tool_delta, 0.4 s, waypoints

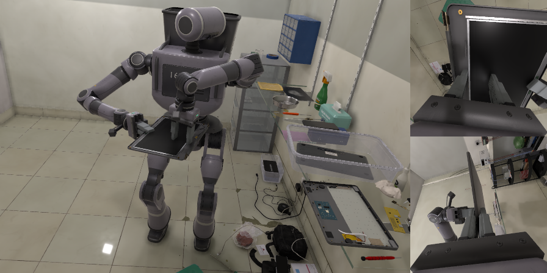R -158 535 1055, 68 -9 -72, 10 99 -3, 11. L -36 518 1001, -2 100 7, -91 -5 42, 49. Camera 645, 4 45 89, 100 -9 0

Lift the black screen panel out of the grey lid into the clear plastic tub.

R497498503502500501490 L499504490494502501499
